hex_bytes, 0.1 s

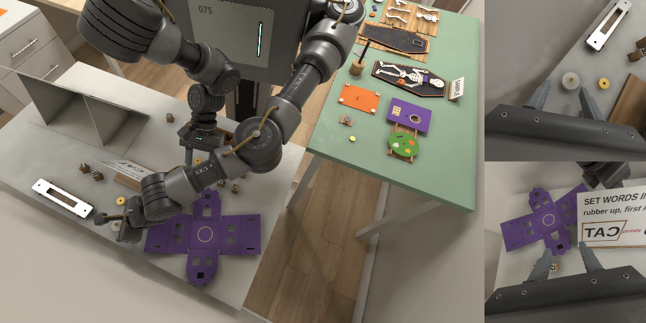R -120 646 316, -16 79 -59, -97 0 26, 52. L -341 729 174, -61 79 0, 0 0 100, 56. Base. Camera 767, 1 88 47, 100 -1 0

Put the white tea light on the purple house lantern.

80080080080080080086F82781D8408008008007E5800800800
